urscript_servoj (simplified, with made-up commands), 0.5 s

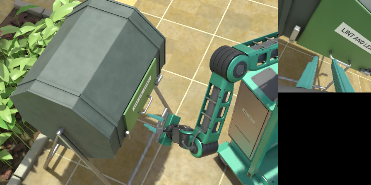R joints -87 68 24 87 77 1 26, 436 612 197, 80 18 -57, 49 -74 46, 36. Camera -316 1002 1822, 47 -22 -85, -51 -86 -6
servoj([-1.5133, 1.1799, 0.4129, 1.5210, 1.3366, 0.0140, 0.4498])
rq_move(182)

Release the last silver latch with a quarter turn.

servoj([-1.7257, 1.2526, 0.0550, 1.5485, 1.2674, 0.2515, 0.3107])
